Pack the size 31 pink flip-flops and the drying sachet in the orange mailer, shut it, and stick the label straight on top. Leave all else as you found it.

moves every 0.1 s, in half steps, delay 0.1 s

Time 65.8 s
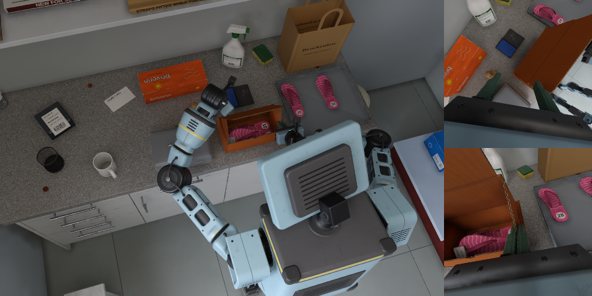C566 R582878452479557580597500525002e669852413 L522836450522591535560515421068e479820369

L572496531491530509500
L577508520492526507500
L579512515493524506500
L578516512492522507500
L577516510494522508500
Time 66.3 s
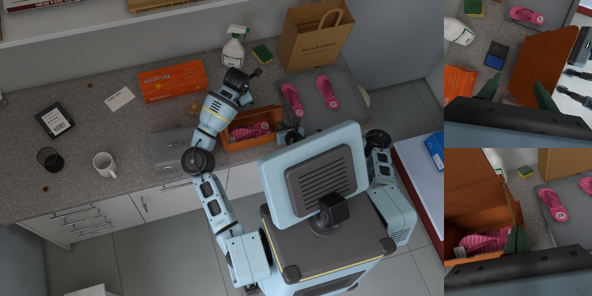C566 R582878452479557580597500525002e669852413 L543838455523595521537511408068e499815380

L569514508496518505500
L556512508496514503500
L529506505497508501500
L508502502
L497500501500500500500
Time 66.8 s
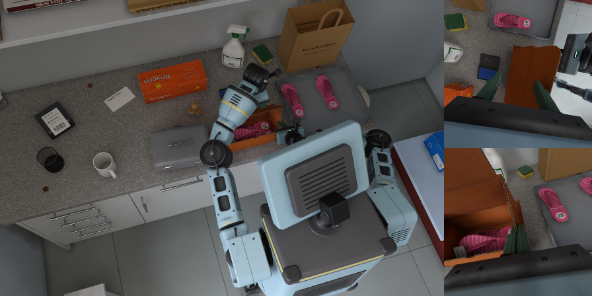C566 R582878452479557580597500525002e669852413 L555840457522596515526509404068e511814384

hold
L500502496
L495508478503498499500
L491518463504494500500
L495526458508496502500
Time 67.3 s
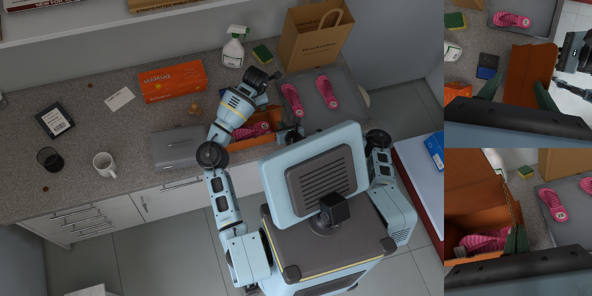C566 R582879452479557580597500526002e669852413 L554842453522596518528511405068e504817382

L503534460510500502500
L507544466511500505500
L506552472511500505500
L503558484509502504500
L500560496505502503500
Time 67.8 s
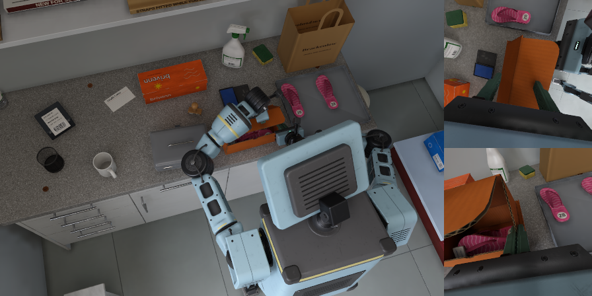C566 R582879451478556580596500527002e670853413 L555853445518594529528523407068e493825378

L497560505496502500500
L495556515486500498500
L493550523478500494500
L493542525470500493500
L492534523468500492500
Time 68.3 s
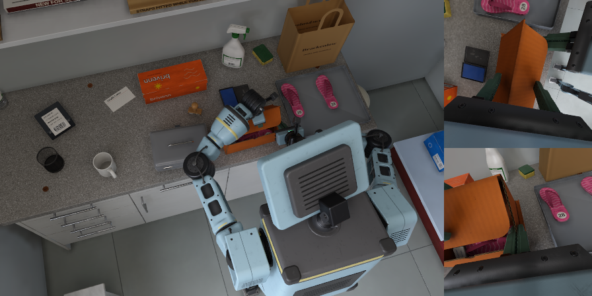C566 R582879451478557579597500526002e670852413 L554865449522596515529508405069e498830380

L493526519475500493500
L497516512486500496500
hold
L498510504497500501497
L499508502499500502496
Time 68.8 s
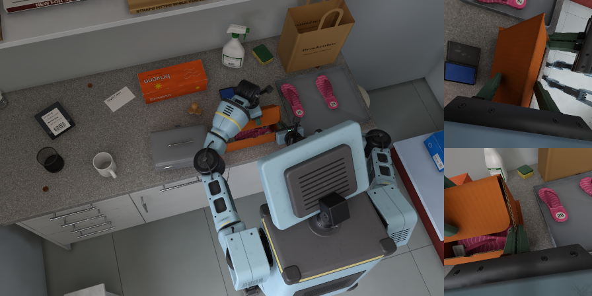C566 R582879452479557580597500525002e669852413 L553868452526596503529495404067e505830382

L500506500500500500500
L500506500500500500503
hold
hold
R499500502497500501514
